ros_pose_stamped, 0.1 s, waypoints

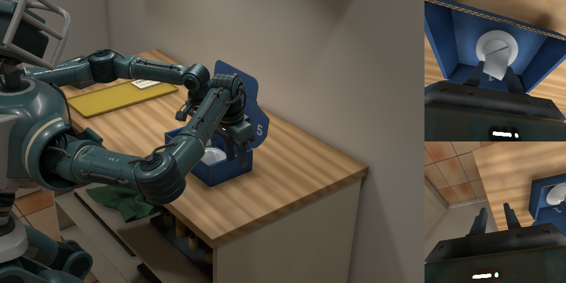R 416 -400 171, 17 0 -99, 0 100 0, 37. L 524 -139 78, 21 0 -98, 2 100 0, 47. Base. Camera -408 -1403 964, 52 70 -50, 80 -60 0
right_pose: {position: {x: 0.4159, y: -0.3997, z: 0.1706}, orientation: {x: 0.000, y: 0.997, z: -0.001, w: 0.083}}
right_gripper: {position: 0.0366}
left_pose: {position: {x: 0.5239, y: -0.1393, z: 0.0783}, orientation: {x: 0.009, y: 0.995, z: 0.000, w: 0.103}}
left_gripper: {position: 0.0473}
base: {forward: 0.0000, left: 0.0000, turn_left: 0.000}

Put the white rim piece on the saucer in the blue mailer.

right_pose: {position: {x: 0.4164, y: -0.4000, z: 0.1702}, orientation: {x: 0.001, y: 0.996, z: 0.000, w: 0.087}}
left_pose: {position: {x: 0.5235, y: -0.1388, z: 0.0411}, orientation: {x: 0.008, y: 0.994, z: -0.001, w: 0.105}}
left_gripper: {position: 0.0399}
base: {forward: 0.0000, left: -0.0004, turn_left: 0.000}
